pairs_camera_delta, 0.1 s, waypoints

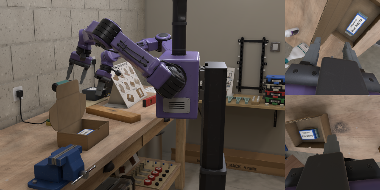R -236 -8 1946, -27 96 -6, 31 14 94, 0. L -317 -74 1695, -33 91 26, 94 33 6, 55. Base. Camera 1487, 0 -98 -22

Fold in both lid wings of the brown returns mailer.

R: position x=+0 y=+0 z=+0 | L: position x=-32 y=-9 z=+14 rotation rx=-1.3 ry=+11.1 rz=+6.2 | base forward=+0 left=+0 turn_left=+0.0
